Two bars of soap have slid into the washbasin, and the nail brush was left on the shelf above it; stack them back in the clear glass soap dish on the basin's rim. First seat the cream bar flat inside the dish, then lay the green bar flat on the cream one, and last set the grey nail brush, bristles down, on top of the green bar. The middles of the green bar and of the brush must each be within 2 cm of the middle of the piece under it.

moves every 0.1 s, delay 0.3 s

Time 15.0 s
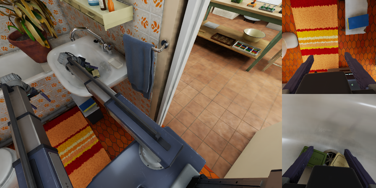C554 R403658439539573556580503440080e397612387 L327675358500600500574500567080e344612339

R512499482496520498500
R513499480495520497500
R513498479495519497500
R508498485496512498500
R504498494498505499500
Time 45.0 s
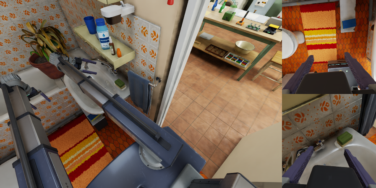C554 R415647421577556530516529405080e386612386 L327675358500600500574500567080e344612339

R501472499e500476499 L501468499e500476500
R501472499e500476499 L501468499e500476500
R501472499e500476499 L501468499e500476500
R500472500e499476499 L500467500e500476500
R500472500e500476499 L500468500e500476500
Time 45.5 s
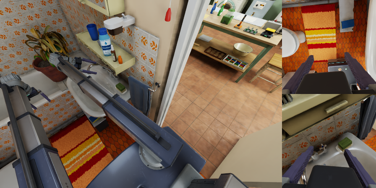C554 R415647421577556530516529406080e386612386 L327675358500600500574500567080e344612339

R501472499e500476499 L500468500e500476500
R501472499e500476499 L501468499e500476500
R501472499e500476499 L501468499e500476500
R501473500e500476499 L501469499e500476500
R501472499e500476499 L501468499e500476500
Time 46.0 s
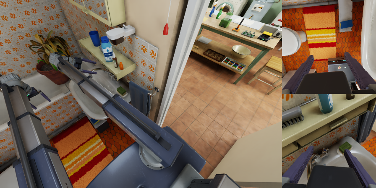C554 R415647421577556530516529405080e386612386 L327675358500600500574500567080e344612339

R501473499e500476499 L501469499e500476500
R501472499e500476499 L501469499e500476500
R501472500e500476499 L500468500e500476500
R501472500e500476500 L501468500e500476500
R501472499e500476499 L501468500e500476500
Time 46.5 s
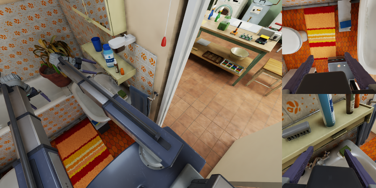C554 R415648421577556530516529405080e386612386 L327675358500600500574500567080e344612339

R501472499e500476499 L501468499e500476500
R501474499e500476499 L501470499e500476500
R501477499e502476500 L501473499e500476500
R501482499e502480500 L501479499e500480500
R501487500500500501500e501487500 L500486499e500487500
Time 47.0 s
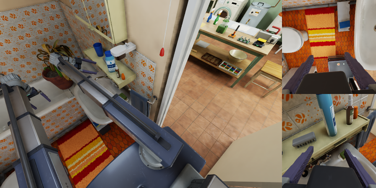C554 R415648421577556530516529405080e386612386 L327675358500600500574500567080e344612339

R501493500e500494500 L500493500e500494500
hold
hold
L501499499
hold
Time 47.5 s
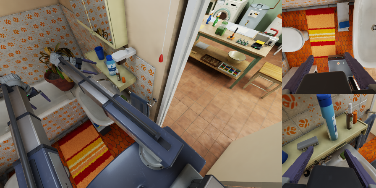C554 R415648421576558530515529405080e387612386 L327675358500600500574500567080e344612339

hold
R503501514502504502500
R506503528503509504500
R509504538504511505500
R510504538504511504500
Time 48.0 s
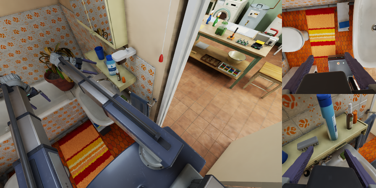C554 R415649423576558529513530405080e387612388 L327675358500600500574500567080e344612339

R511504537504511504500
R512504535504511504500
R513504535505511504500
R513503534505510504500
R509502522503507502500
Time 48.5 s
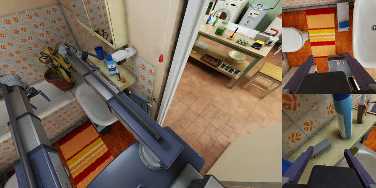C554 R420651442576562518492536407080e390612412 L327675358500600500574500567080e344612339

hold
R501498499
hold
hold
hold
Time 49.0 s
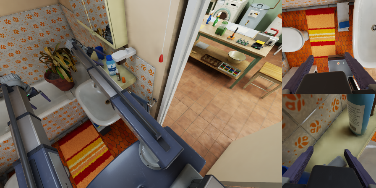C554 R424653451576564513481539410080e393612424 L327675358500600500574500567080e344612339

R503499500499492500493
R506498501499484499500
R507497500498480499500
R506497500498480498500
R504497501498480498500
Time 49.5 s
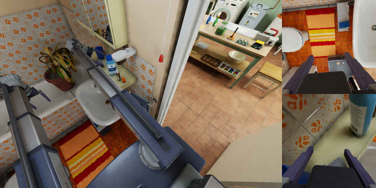C554 R425652452574564520491539408075e395612420 L327675358500600500574500567080e344612339

R503496502498480497500
R502496501497480497500
R501496500497480497500
R501496500497480496500
R500496500497481496500
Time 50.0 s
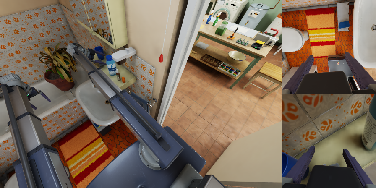C554 R426651453566563542525534409073e402612407 L327675358500600500574500567080e344612339

R499497500497481496500
R498497499497480495500
R497497498497480495500
R496498498497481495500
R495498498497481495500
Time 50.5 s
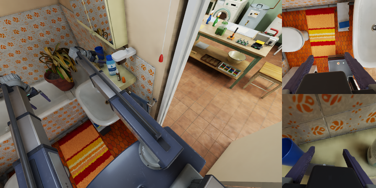C554 R426650453553561559556526422073e409612397 L327675358500600500574500567080e344612339

R495499498497481495500
R494499497497481495500
R494499497497481495500
R493500496497481495500
R492500496497481495500
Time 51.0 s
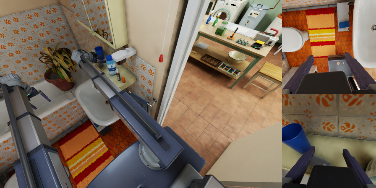C554 R423650452537561570581516444073e416612389 L327675358500600500574500567080e344612339

R491501496497481495500
R491501496497480495500
R490501496498480496500
R489501496498480497500
R487502496498480497500
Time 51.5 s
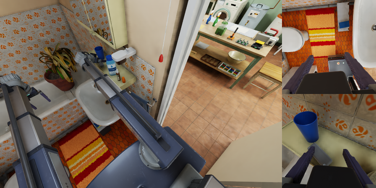C554 R418651451518562576596505474073e424612384 L327675358500600500574500567080e344612339

R488501497498482498500
R492500498499488499500
hold
hold
R501499499
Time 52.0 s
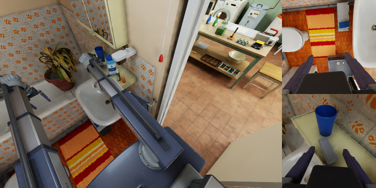C554 R413652450497564577600500504073e430612382 L327675358500600500574500567080e344612339

hold
hold
R501506510496501500500
R501513519491502499500
R500517519488502499500
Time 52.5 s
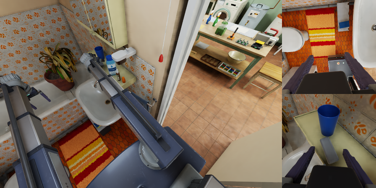C554 R412652450496564577600500505073e431612382 L327675358500600500574500567080e344612339

R500517510488502500500
R500514502489501500500
R500511499491500500500
R504506499
R509501499
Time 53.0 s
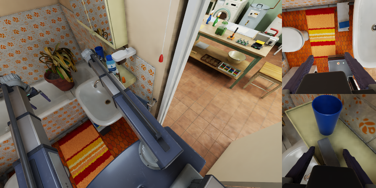C554 R412660456499577564600500502073e428612395 L327675358500600500574500567080e344612339

R512499499500500500500
R511499499
R507499500
hold
hold
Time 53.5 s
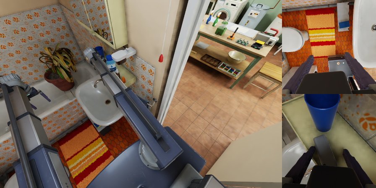C554 R416662456499580561600500502073e431612397 L327675358500600500574500567080e344612339

R501499499500500500460
R501499499500500500460
R501498499500500500460
R500498499
hold
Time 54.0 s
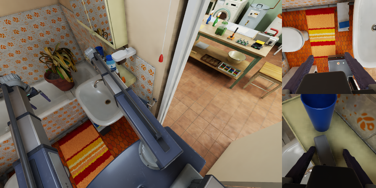C554 R417662456498580560600500502073e432612397 L327675358500600500574500567080e344612339

R500499499500500500460
R501499499500500500460
R501498499500500500460
R501498499500500500490
R500498499500500500490
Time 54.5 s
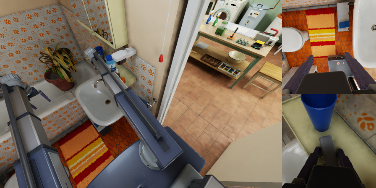C554 R417662456499580560600500502037e432612397 L327675358500600500574500567080e344612339

R500499499500500500490
R500499499500500500490
hold
hold
hold
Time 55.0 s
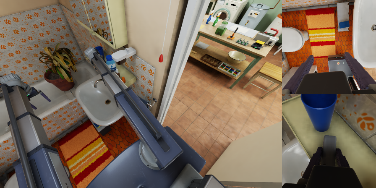C554 R417662456499580560600500502035e432612397 L327675358500600500574500567080e344612339

hold
R500490499506500500500
R499483496511501500500
R494481485512504500500
R490483474510508500500
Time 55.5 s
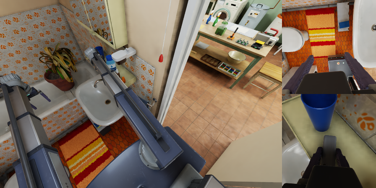C554 R417661456499578562600500502035e432612396 L327675358500600500574500567080e344612339

R487489464506511500500
R487494459503514500500
R488497457501515500500
R491498457501516500500
R493498456501517500500
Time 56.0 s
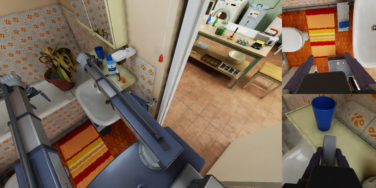C554 R411655443509569572599500488035e423612379 L327675358500600500574500567080e344612339

R495498458501516500500
R497498473500510500500
hold
R501499499
R501499500500500500500
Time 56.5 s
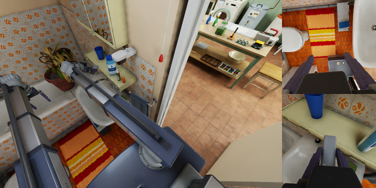C554 R408654424527567569593501463035e410612364 L327675358500600500574500567080e344612339

hold
R501499499 L501500499
R501503499 L501503499
R501507500e500509500 L501507500e500509500
R501512500e499514501 L501512500e500514500
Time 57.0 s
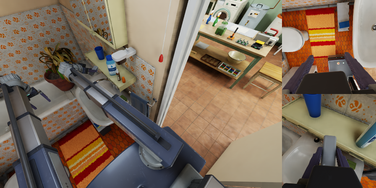C554 R407654423527568569593500463035e410612364 L327675358500600500574500567080e344612339

R501517500e499518501 L501517500e500518500
R501522499e500522501 L501522499e500522500
R500526499e500524502 L500526499e500524500
R500529499e500524503 L500530499e500524500
R501528500e500524503 L500529499e500524500
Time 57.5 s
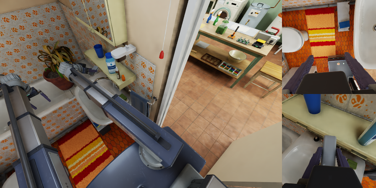C554 R408655423527568568593500463035e410612364 L327675358500600500574500567080e344612339

R501527500e500524502 L501529499e500524500
R501526499e500524501 L501529500e500524500
R501527499e500524501 L501530500e500524500
R501526499e500524501 L501529500e500524500
R500526499e499524501 L501529499e500524500
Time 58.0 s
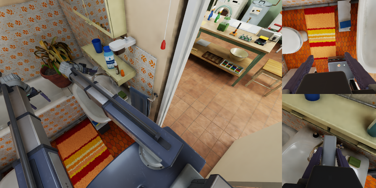C554 R408655423527569567593500463035e410612365 L327675358500600500574500567080e344612339

R500525499e499524500 L501529499e500524500
R500525499e499524501 L500529499e500524500
R501525500e500523501 L500529500e500523500
R501526500e500524501 L500529500e500524500
R501526500e500524501 L501529499e500524500
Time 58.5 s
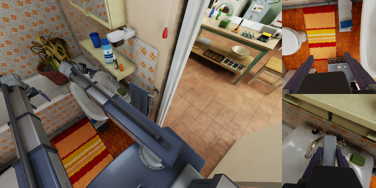C554 R407655423527569567593500463035e410612365 L327675358500600500574500567080e344612339

R501525499e499524500 L501528499e500524500
R501526499e500524500 L501529499e500524500
R500526499e500524501 L500530500e500524500
R500526499e499523501 L501529500e500523500
R501526499e499524500 L501529500e500524500
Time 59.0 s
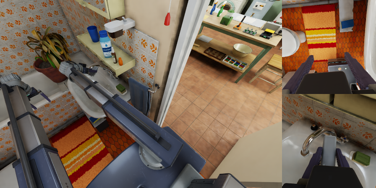C554 R408655423527569567593500463035e410612365 L327675358500600500574500567080e344612339

R501525499e500524500 L501529499e500524500
R501525500e500524501 L500529499e500524500
R500525500e499524501 L500529499e500524500
R500524500e499524500 L500527500e500524500
R501520499e499524498 L501523500e500524500
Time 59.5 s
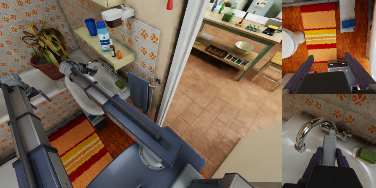C554 R408655423527569567593500463035e410612365 L327675358500600500574500567080e344612339

R501514499e499518498 L501517500e500518500
R501508499e499511499 L501509499e500511500
hold
hold
hold
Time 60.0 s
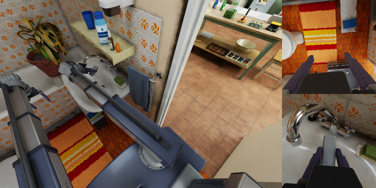C554 R408654423527567569593500463035e410612364 L327675358500600500574500567080e344612339

R520502498498502500500 L500499500
R540506497496504501500
R552507495495505502500
R551507493495505502500
R551507492495505502500
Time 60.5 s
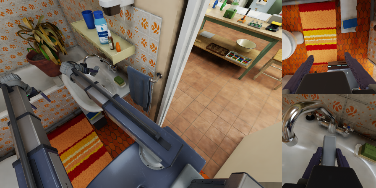C554 R415656423529570566592500460035e416612365 L327675358500600500574500567080e344612339

R551506491496504502500
R549505490496504501500
R548504489496503501500
R541504491497502501500
R534504494497501502500
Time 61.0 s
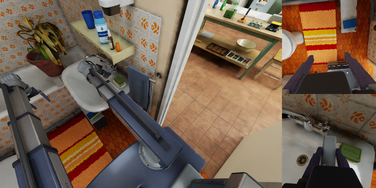C554 R440659419531575558589500453035e438612364 L327675358500600500574500567080e344612339

R521506497496501502500
R512507498495501503500
R505505499496500502500
hold
hold
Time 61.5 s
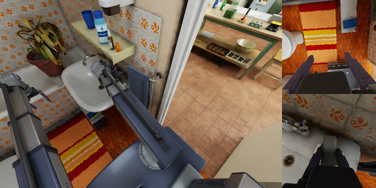C554 R455662416529580552587499451035e451612363 L327675358500600500574500567080e344612339

hold
hold
R500500499 L501500499
R500501499 L501501499
R500502499 L500502499
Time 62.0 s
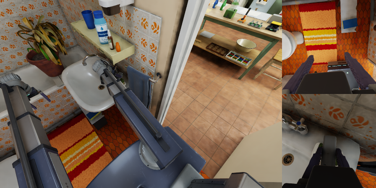C554 R455663416528581551588499452035e452612364 L327675358500600500574500567080e344612339

R501503500 L500503500
R501503500 L500503500
R500503500 L501503500
R500503499 L500502499
R500499499e500499500 L500498500e500499500
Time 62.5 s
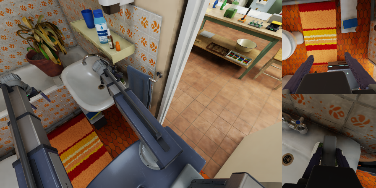C554 R455663416528581551588499452035e452612364 L327675358500600500574500567080e344612339

L500497500
hold
R501499500
hold
R501499500500500500517
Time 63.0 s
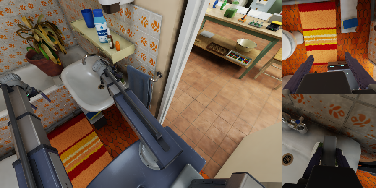C554 R455663416528581551588499452035e452612364 L327675358500600500574500567080e344612339

hold
hold
hold
hold
hold
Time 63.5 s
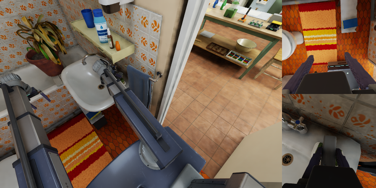C554 R455663416528581551588499452039e452612364 L327675358500600500574500567080e344612339

R500497499502500499500
R499489498506500497500
R497483495510500494500
R494481489511500494500
R490484482509500495528
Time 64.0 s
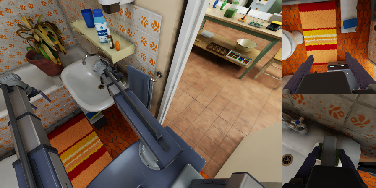C554 R455662416530579553588499452052e452612362 L327675358500600500574500567080e344612339

R484486473507500496500
R479488466506500496500
R477490461505500497500
R478492460504500498500
R480494459503500499500
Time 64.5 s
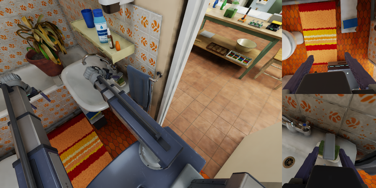C554 R449654406536568564588499452052e444612348 L327675358500600500574500567080e344612339

R483495463502500499500
R491497477
hold
hold
hold
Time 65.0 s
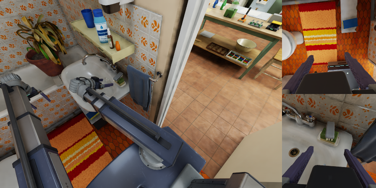C554 R439652388538563568588499452080e437612331 L327675358500600500574500567080e344612339

hold
hold
hold
R500499499
hold
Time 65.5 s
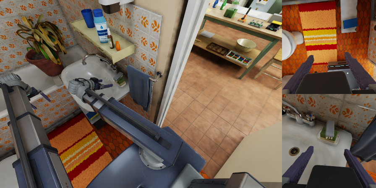C554 R439652388538564567588499452080e437612331 L327675358500600500574500567080e344612339

hold
hold
hold
hold
hold
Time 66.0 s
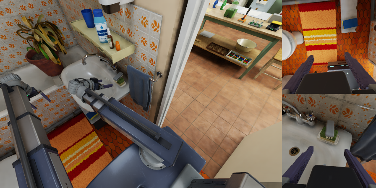C554 R439652388538564567588499452080e436612331 L327675358500600500574500567080e344612339

hold
hold
hold
hold
hold
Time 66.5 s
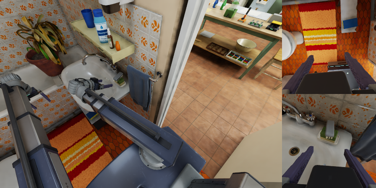C554 R439652388538564567588499452080e436612331 L327675358500600500574500567080e344612339

done
